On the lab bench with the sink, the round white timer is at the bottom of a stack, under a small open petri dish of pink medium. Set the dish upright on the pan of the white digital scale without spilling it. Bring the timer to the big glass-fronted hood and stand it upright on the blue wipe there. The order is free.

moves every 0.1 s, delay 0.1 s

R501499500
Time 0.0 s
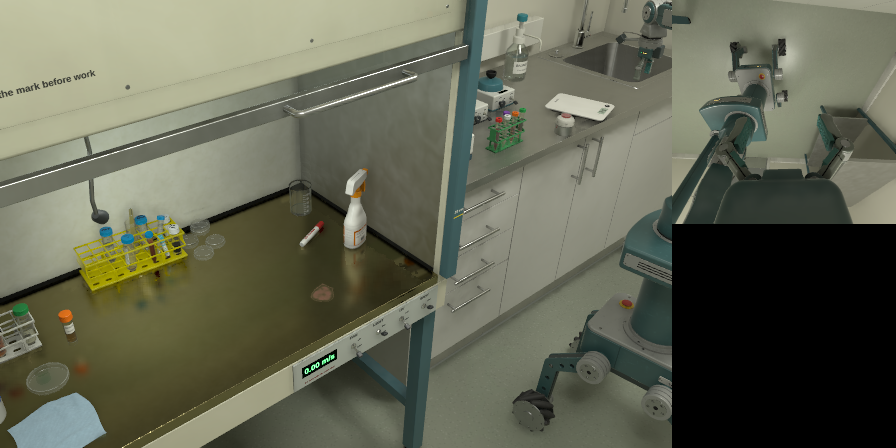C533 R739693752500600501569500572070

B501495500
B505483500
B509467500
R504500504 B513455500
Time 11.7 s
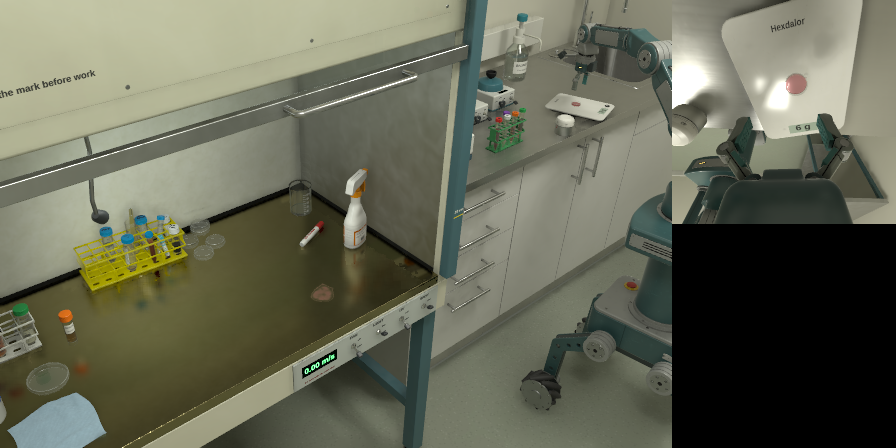C533 R723735837499600501570500572070

R476492450
R476495450
R475496450
R476497450
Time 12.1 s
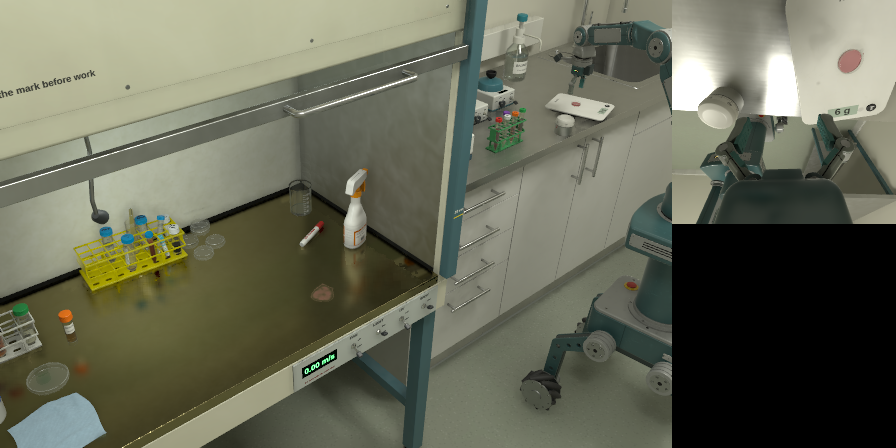C533 R712732814500600501570500572070

R477498452
R480500458
R485504469
R491507480
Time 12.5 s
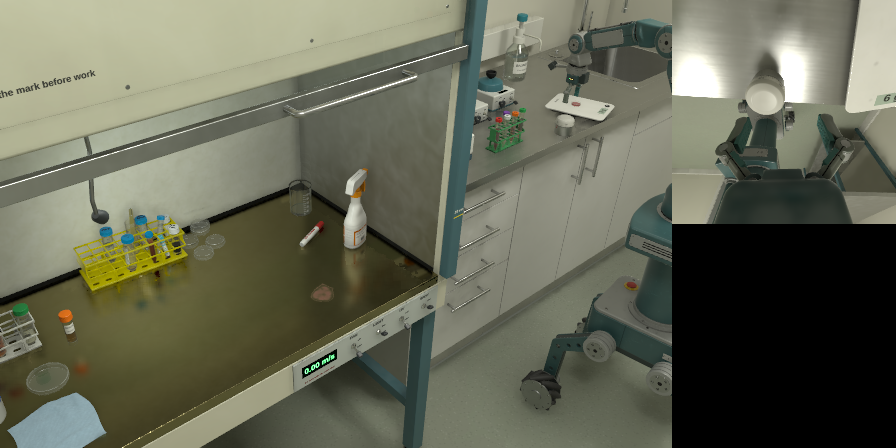C533 R703732797500600501570500572070

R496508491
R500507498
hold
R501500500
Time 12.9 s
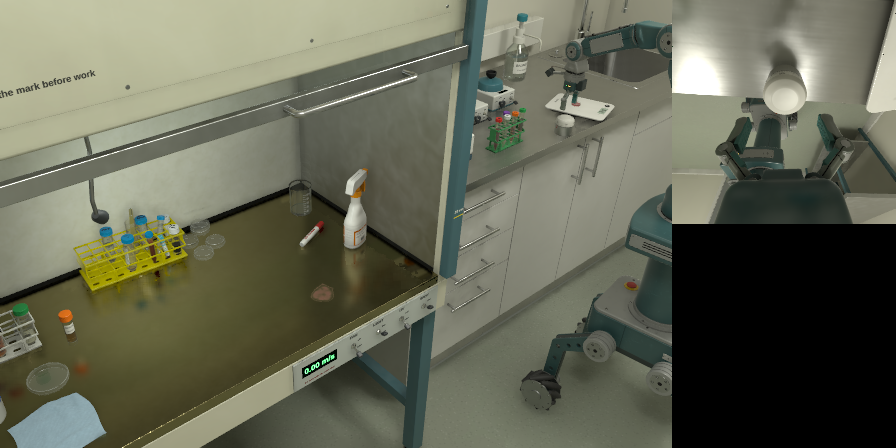C533 R700736792499600501570500572070

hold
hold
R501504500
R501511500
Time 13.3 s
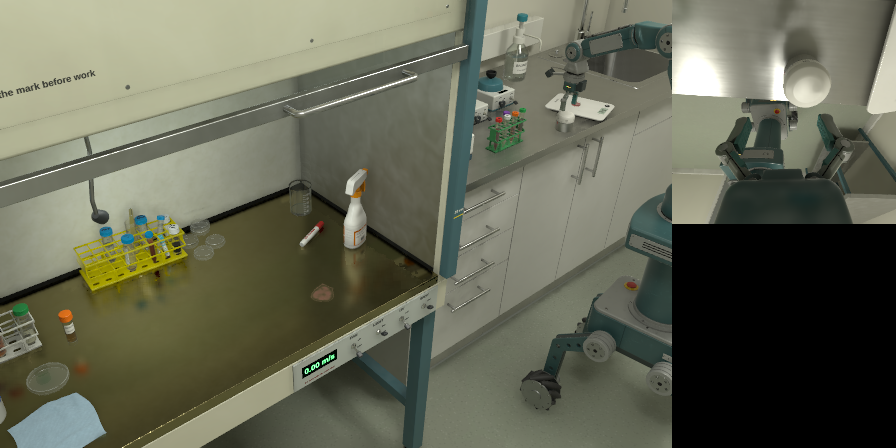C533 R700736792499600501570500572070

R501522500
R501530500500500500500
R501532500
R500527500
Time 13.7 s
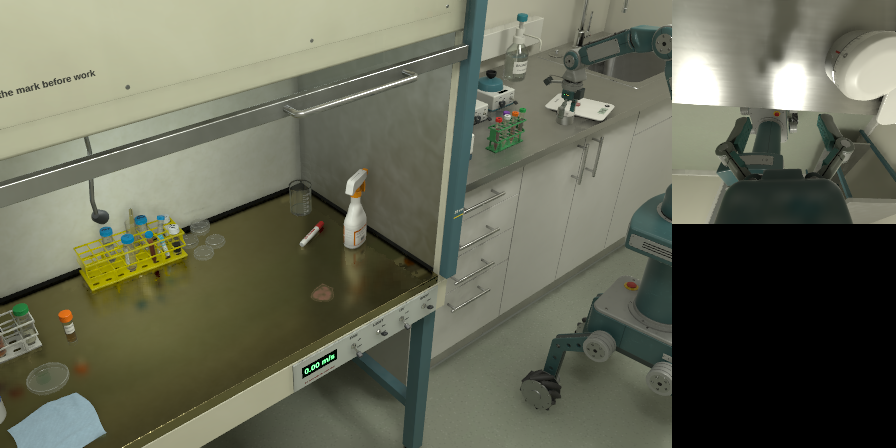C533 R700745792500600500570500572070

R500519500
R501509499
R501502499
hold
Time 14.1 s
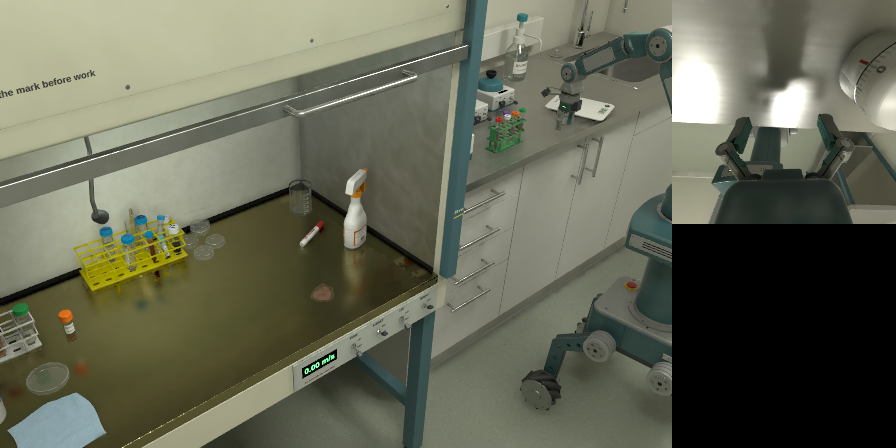C533 R700754792500600500570500572070

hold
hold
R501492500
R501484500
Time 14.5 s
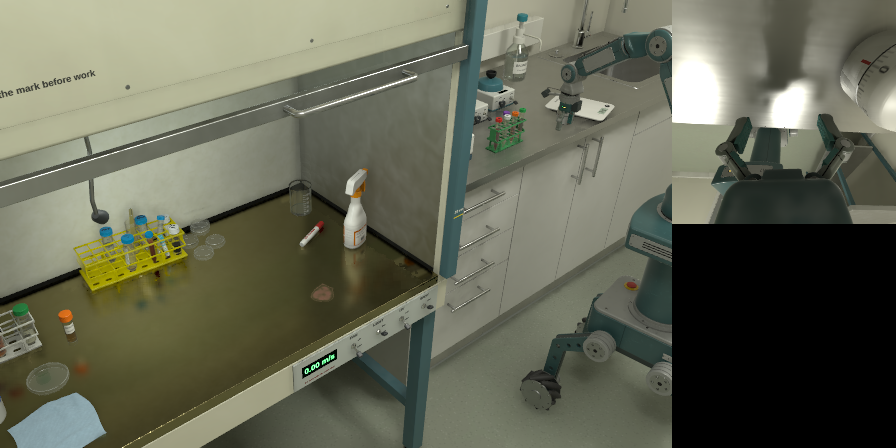C533 R700755792500600500570500572070

R501473500499499499500
R501465501499500499500
R502466504500502500500
R504474509500505500500
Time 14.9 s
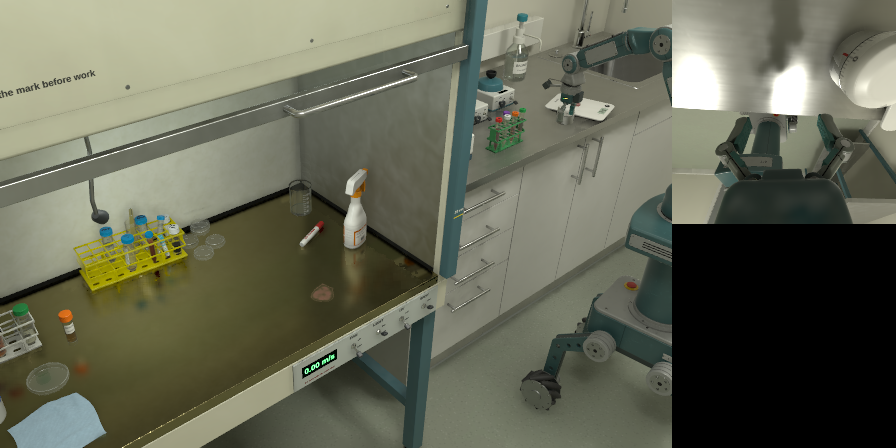C533 R700744793500600500569500572070

R506484516500511500500
R508491522500516500500
R509496525500518500500
R509497526500518500500
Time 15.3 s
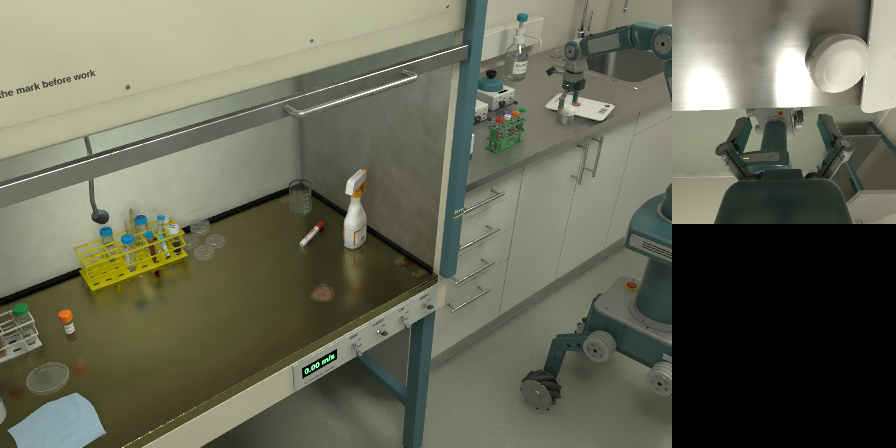C533 R703737801500600499581500558070

R509498526500518500500
R509498525501518500500
R508498521501515500500
R506497515500510500500
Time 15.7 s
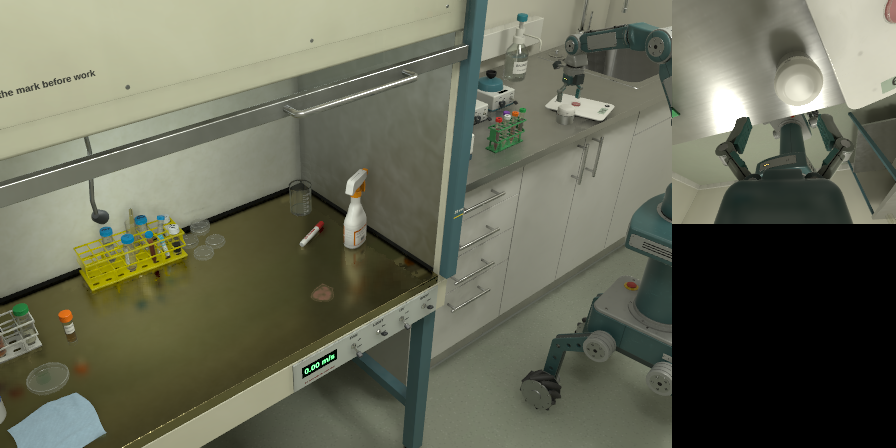C533 R706736811500600499593500537070

R503498508500505500500
hold
hold
hold
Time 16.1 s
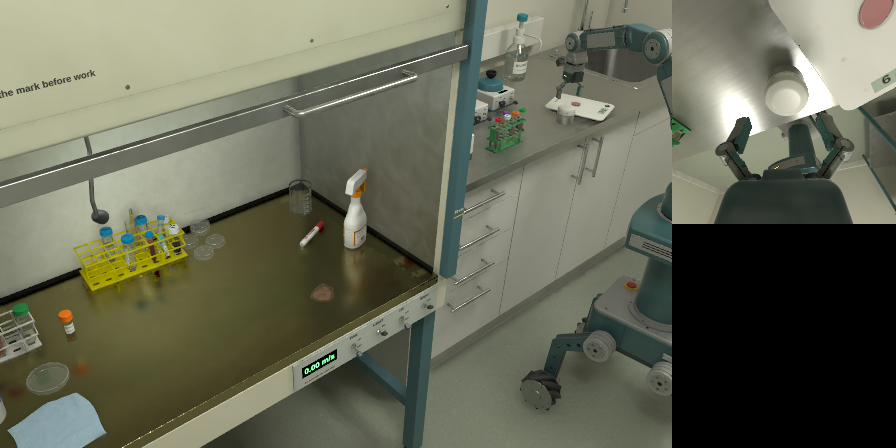C533 R707736815500600499596500528070

hold
hold
R500498499
hold
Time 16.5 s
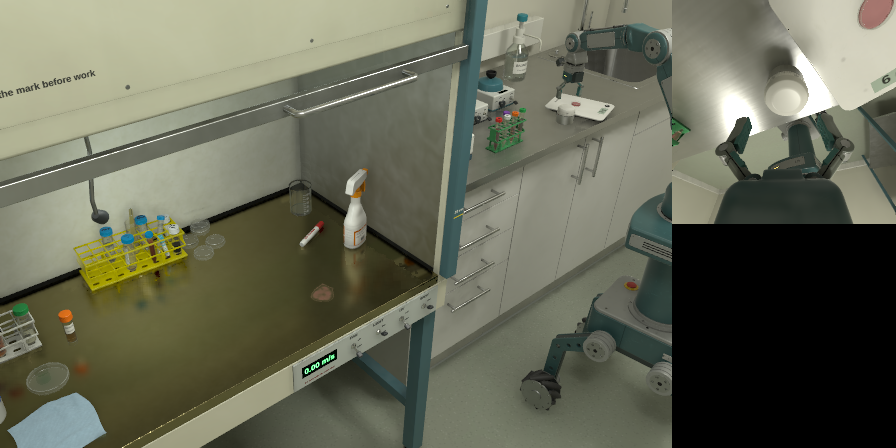C533 R707736815500600500596500528070

hold
hold
R502503500
R503510501501501500500
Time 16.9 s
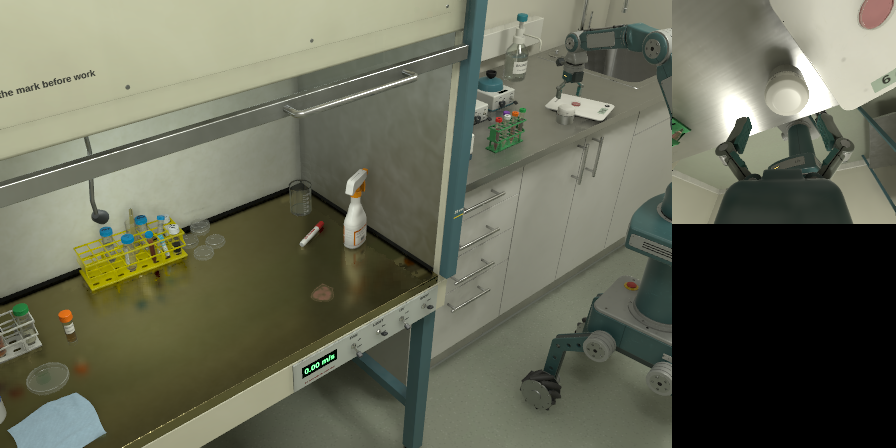C533 R707736815500600500596500528070

R503522501
R502530500
R501532499
R501528499
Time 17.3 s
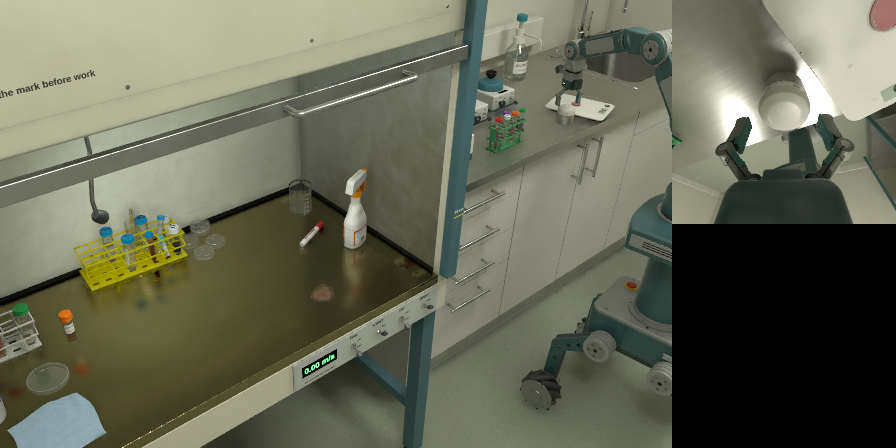C533 R708745815500600500596500527070

R501518499
R501509500
R500502499
hold
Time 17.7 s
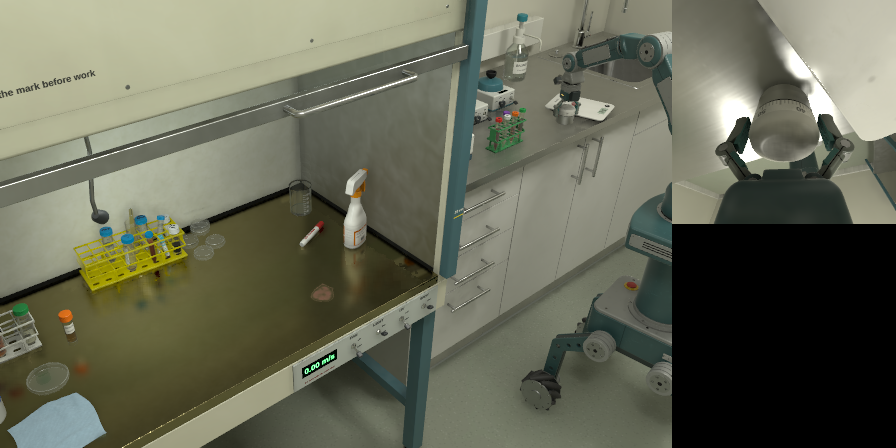C533 R708755816500600500596500527070

hold
R501498500
R501498500500500500488
hold
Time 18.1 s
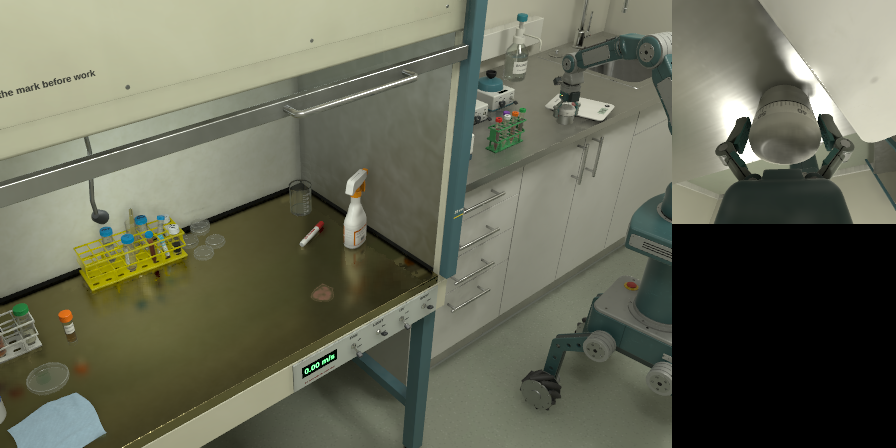C533 R708754815500600500596500527070

hold
hold
R500499499500500500492
hold
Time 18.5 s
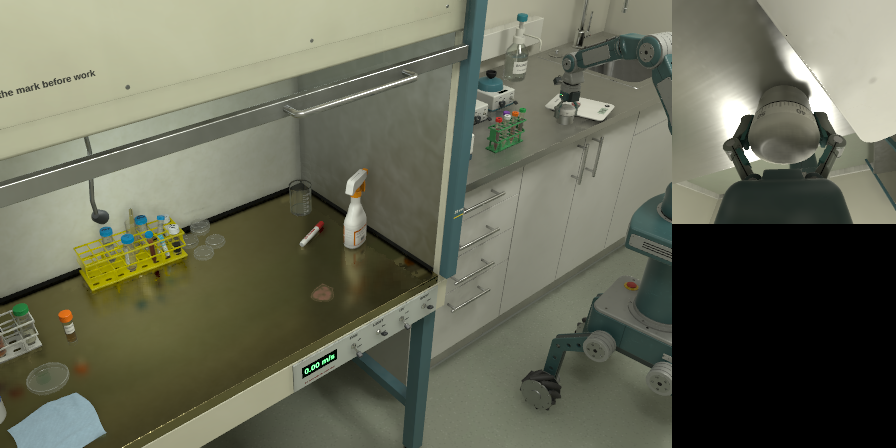C533 R708754816500600500596500527061

R500498499
R501493499500500500504
R501485499
R501470499
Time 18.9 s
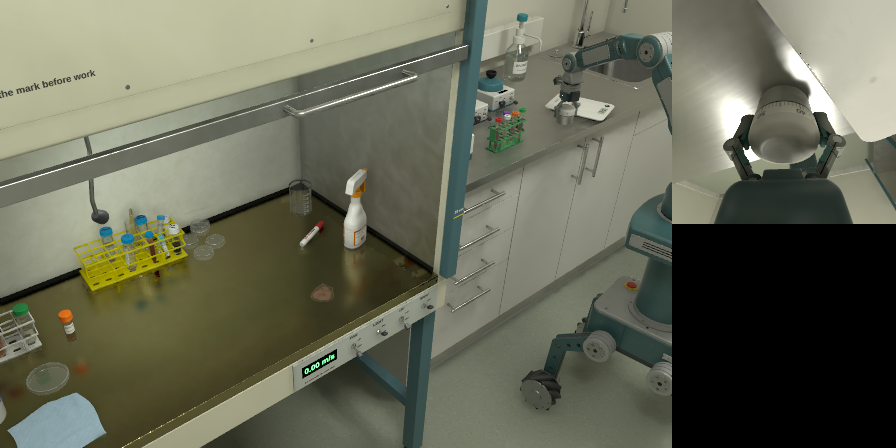C533 R708754815500600500596500527061

R500459497
R501458489500499500500
R502464479500497500500
R503473466500494500500
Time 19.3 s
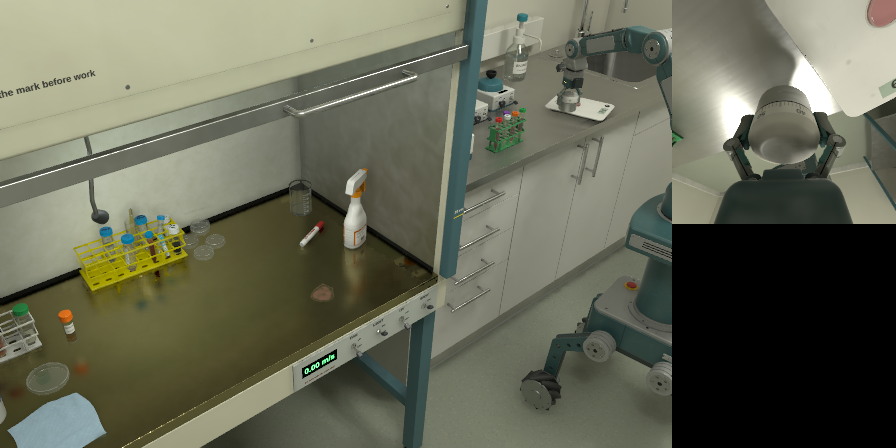C533 R708738812500600500596500528061

R504480456500491500500
R505488449499491500500
R505494446499491500500
R505497444500490500500
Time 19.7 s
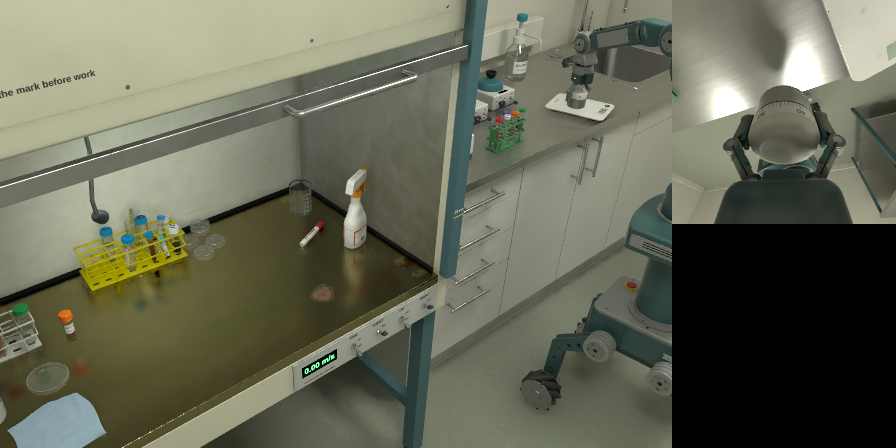C533 R709731796500600500592500538061

R506497444500490500500
R505496444499491500500
R505497445499491500500
R506497445499491500500
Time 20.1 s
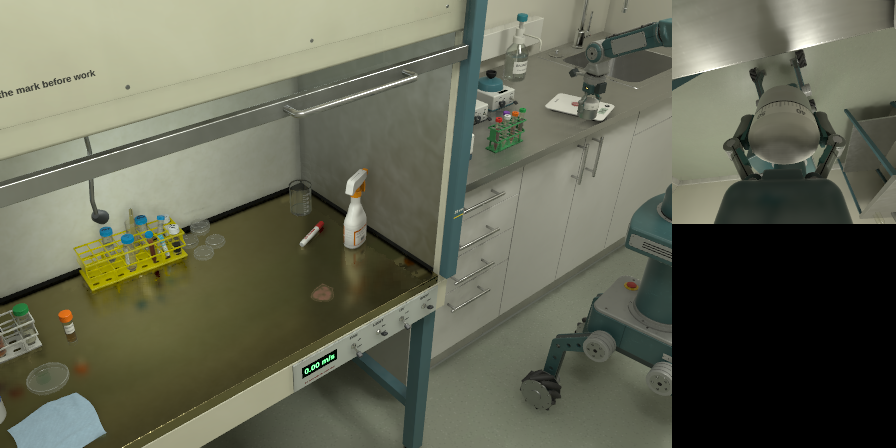C533 R711731772500600501586500551061

R506497444500490500500
R505496445500490500500
R505496446499491500500
R506496449499492500500
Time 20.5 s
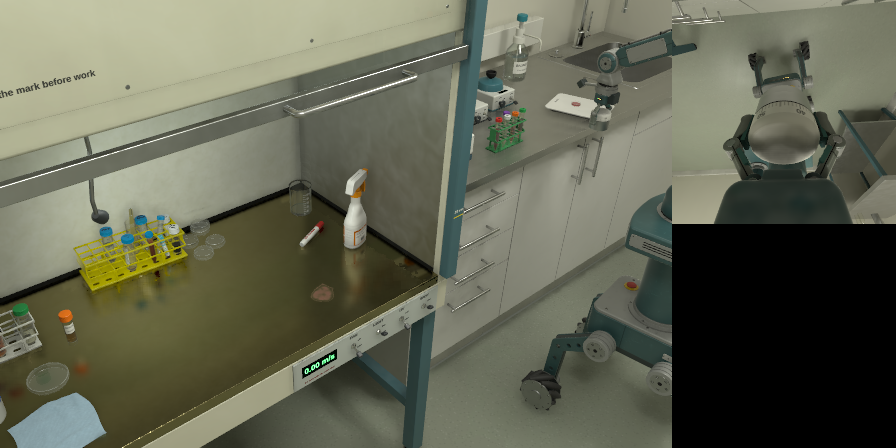C533 R713730749500600501578499563061

R505497455499492500500
R503498468499494500500
R502498480499497500500
R501497491
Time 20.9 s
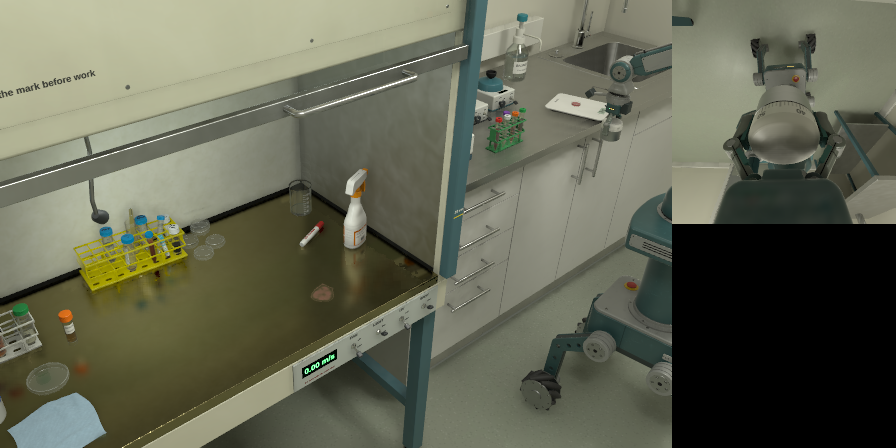C533 R715730730500600500570499571061

R501498498500499500500
R501498500
hold
hold
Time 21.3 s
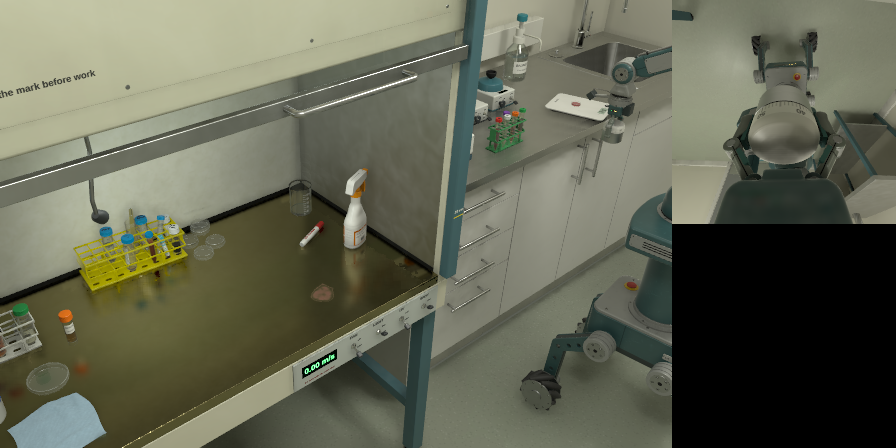C533 R715730727500600500569500572061

B499503500
B498509499
B497517498
B495524497
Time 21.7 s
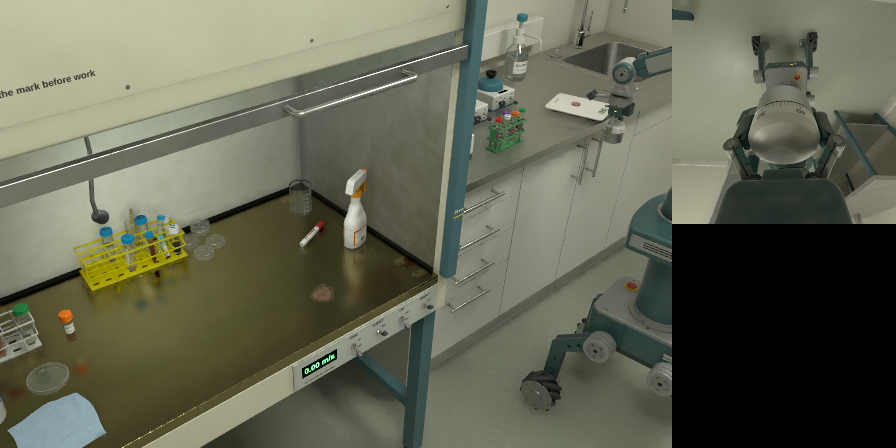C533 R715730727500600500569500572061

B494530496
B492535496
B491540495
B490546494
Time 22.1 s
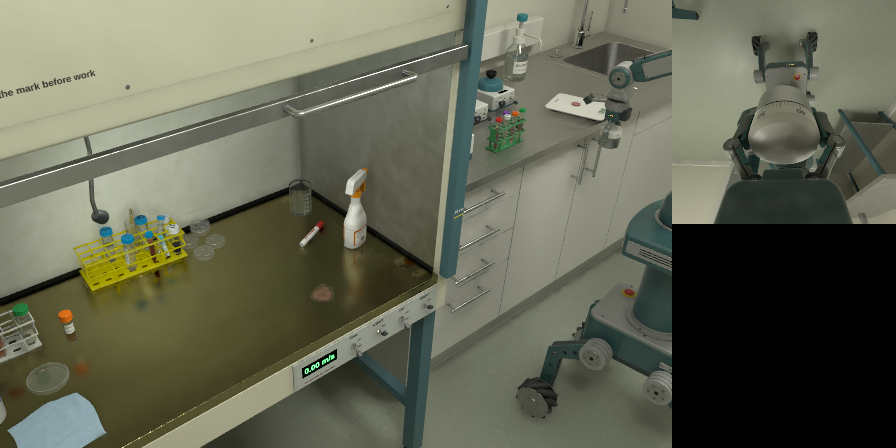C533 R708729717500600500570500571061

B489551494
B488555494
B487560493
B487563492
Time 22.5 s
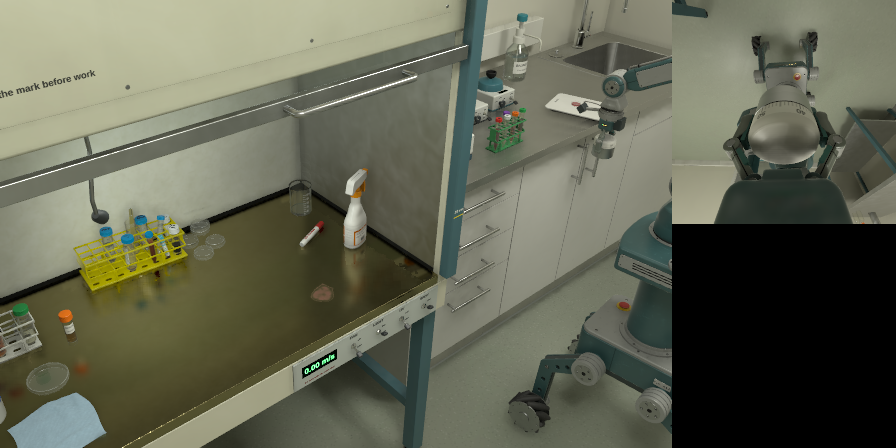C533 R698729699500600500571500570061

B486566492
B485568492
B485570491
B485572491
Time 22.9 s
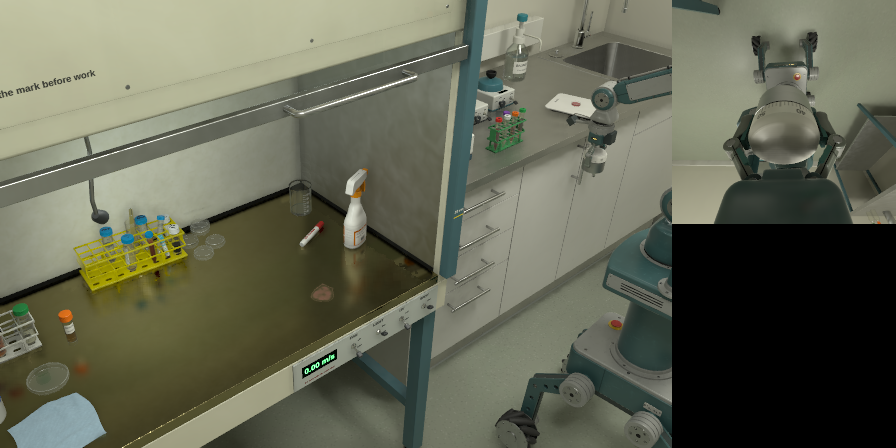C533 R683729676500600500573500568061

B485572491
B485572491
B485571491
B485569492
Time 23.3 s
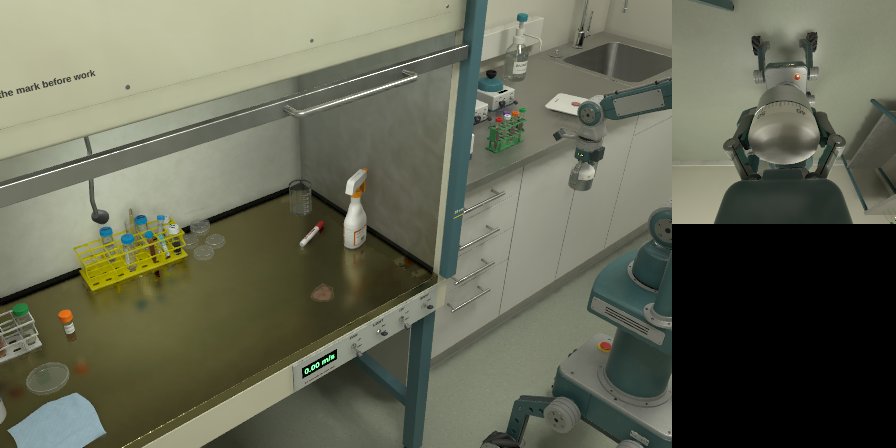C533 R666730652500600500575500566061

B486568492
B486565492
B487562493
B488558493
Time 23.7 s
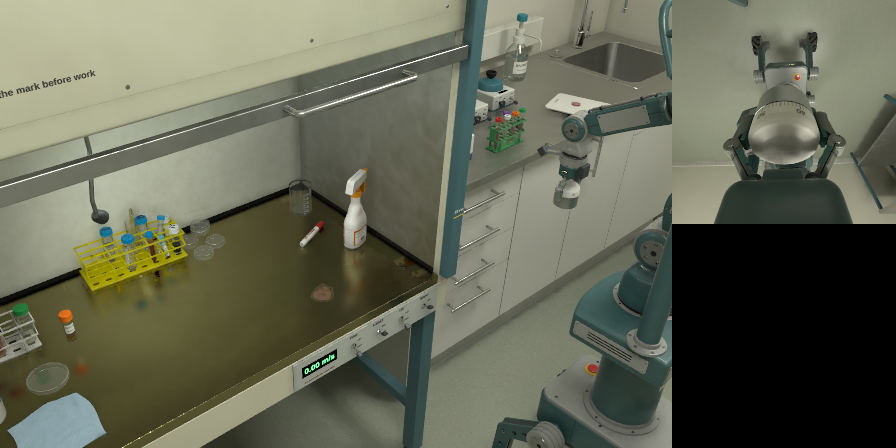C533 R647730626501600500577499564061

B489553493
B489548494
B490544495
B491539495
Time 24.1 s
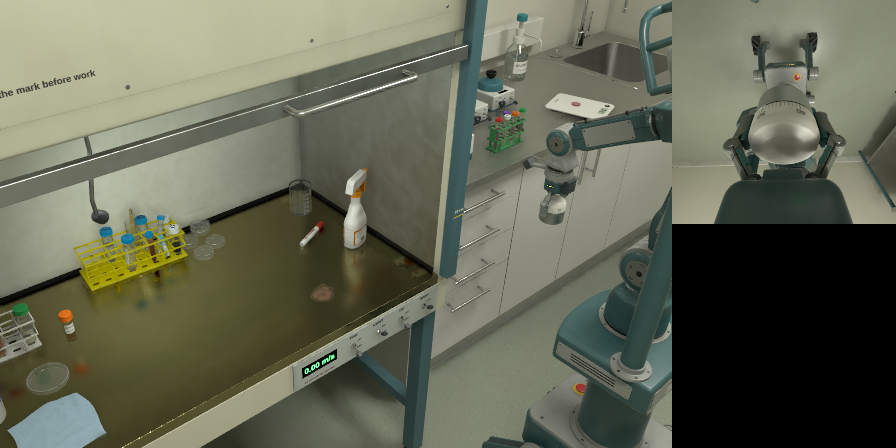C533 R635729611501600500578499563061

B493533496
B494526497
B496520498
B497513498
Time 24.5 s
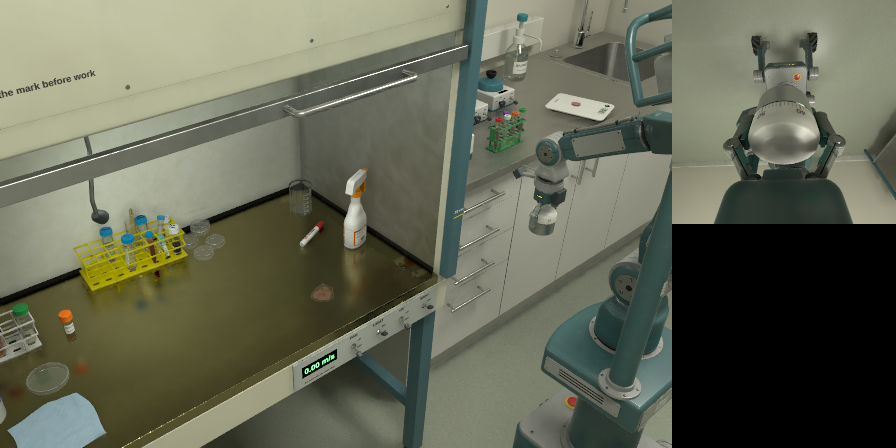C533 R625729599501600500579499562061

B499506499
B500503500
B500505500
B500511500
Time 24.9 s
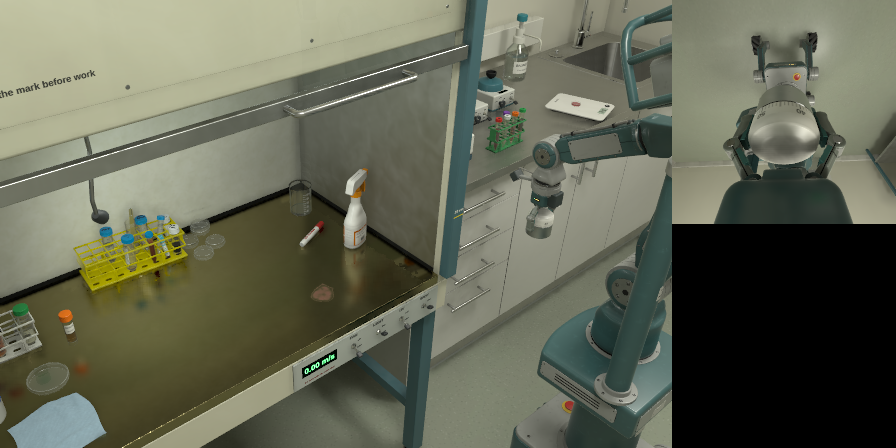C533 R624729597500600500579500562061

B500518500
B500524500
B500529500
B500533500
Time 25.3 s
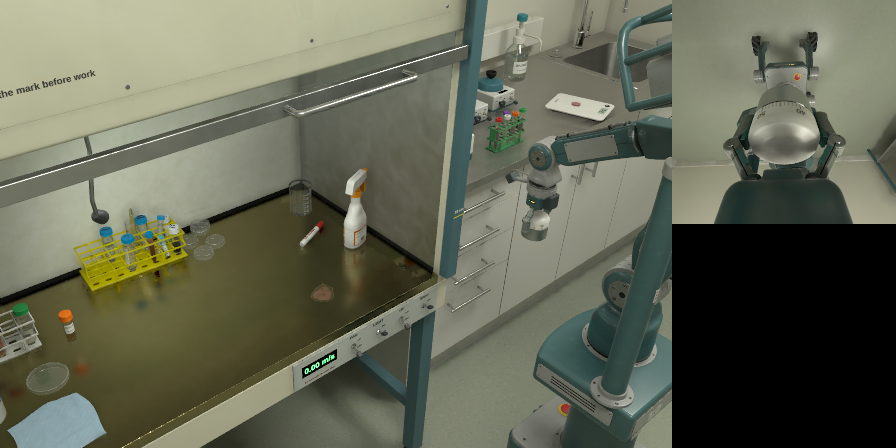C533 R619730594500600500579500562061

B500538500
B499542500
B499546500
B500551500
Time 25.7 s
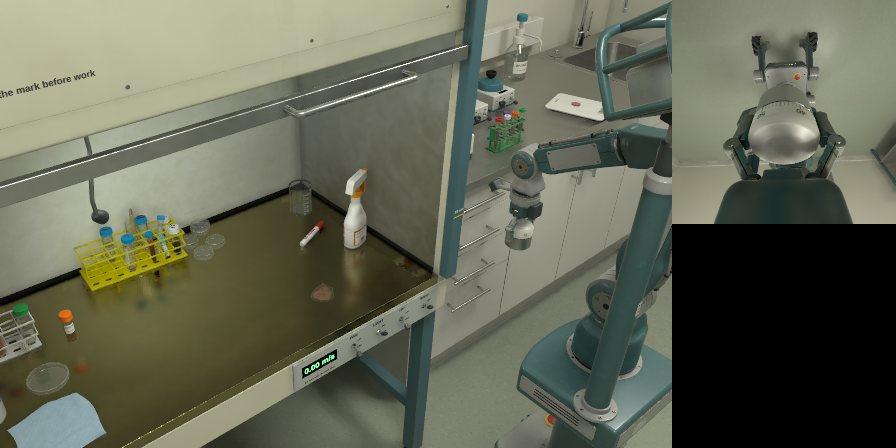C533 R605729582500600500579500562061

B500555500
B500558500
B499561500
B499565501
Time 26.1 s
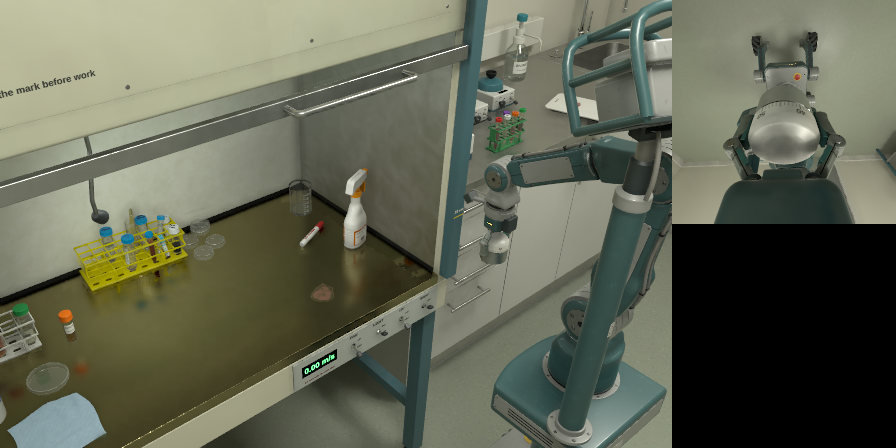C533 R588729569500600500579500562061

B499568501
B500571500
B500572500
B500574500
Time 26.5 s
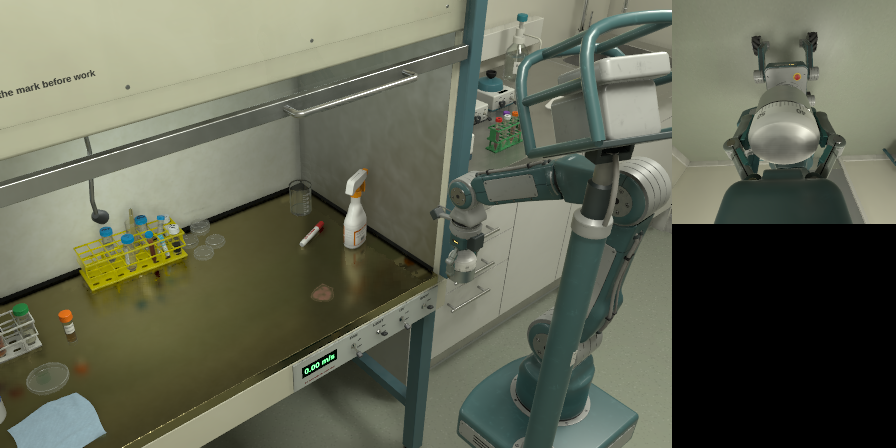C533 R566729551500600500579500562061

B499574500
B500575500
B500574500
B500574500
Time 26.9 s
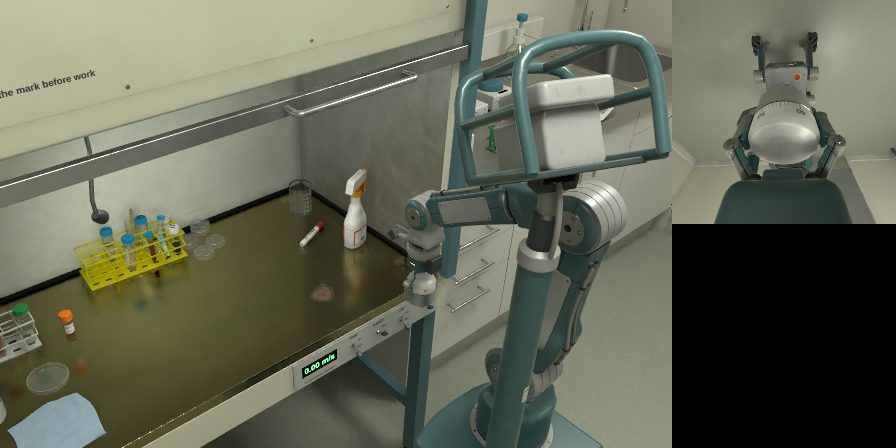C533 R540729531500600500579500562061

B499574500
B499574500
B500573500
B500570501
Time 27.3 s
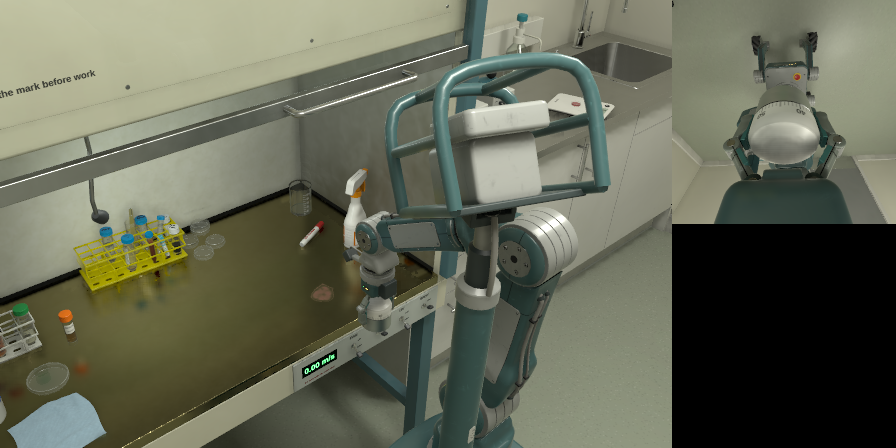C533 R515730511500600500579500562061

B500568501
B499565500
B499562500
B499558500
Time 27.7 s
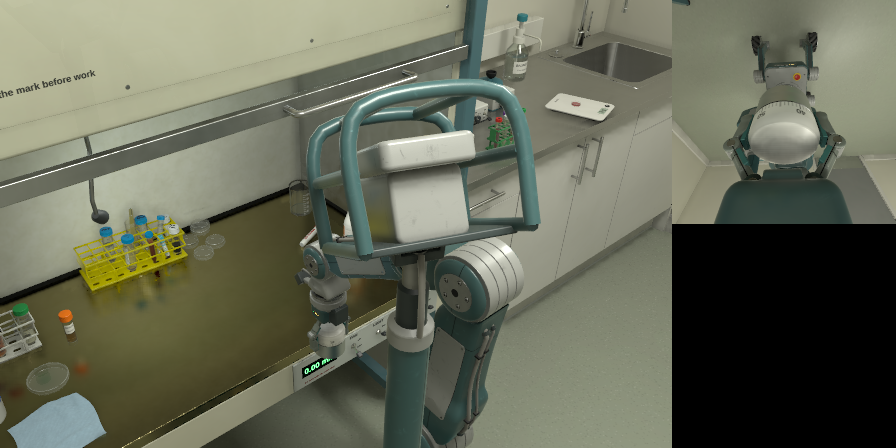C533 R491730493501600500579499562061

B500555500
B500551500
B500547500
B500542500
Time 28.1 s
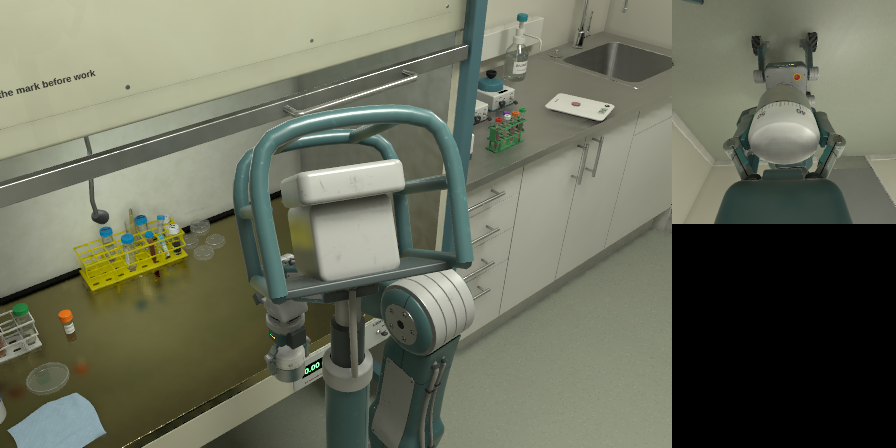C533 R471729476500600500579500562061

B500537500
B500533500
B500528500
B500522500
